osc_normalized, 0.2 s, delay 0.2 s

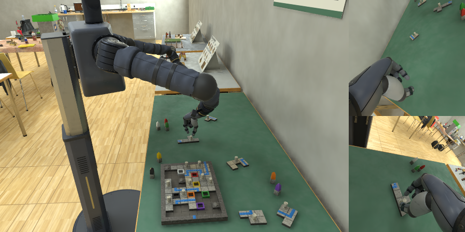R 416 -129 68, 0 0 -100, -43 90 0, 9, tips 15 30 124, 15 64 126, 7 43 74, -10 40 66, -21 39 60. L 601 400 142, 0 0 -100, -37 93 0, 8, tips 15 -30 124, 15 -64 126, 6 -43 74, -10 -40 66, -21 -39 60. Base. Camera -73 -1124 732, 33 82 -46, 92 -39 -3

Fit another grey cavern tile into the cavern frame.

[0.005, 0.009, -0.015, 0.000, 0.000, 0.000, 0.81, 0.000, 0.000, 0.000, 0.000, 0.000, 0.000, 0.000, 0.000, 0.000, 0.000, 0.000, 0.000, 0.000, 0.000, 0.000, 0.000, 0.000, 0.000, 0.000, 0.000, 0.000, 0.83, 0.000, 0.000, 0.000, 0.000, 0.000, 0.000, 0.000, 0.000, 0.000, 0.000, 0.000, 0.000, 0.000, 0.000, 0.000, 0.000, 0.000, 0.000]
